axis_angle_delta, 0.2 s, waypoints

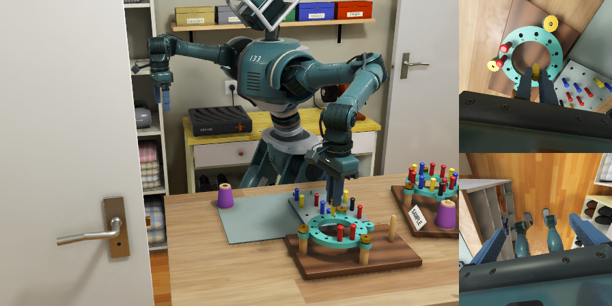R 437 -73 240, 0 0 -100, 0 -100 0, 110. L 233 712 158, 0 -1 -100, -2 -100 1, 14. Base. Camera 858 1546 673, -36 -86 -36, -92 40 -3

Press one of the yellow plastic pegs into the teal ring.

right position: 0.0 0.0 0.0
left position: 3.6 3.2 -0.7; rotation: 0.09 -0.04 -1.00 5.0; gripper: 0.0
base: 0.0 0.0 0.0
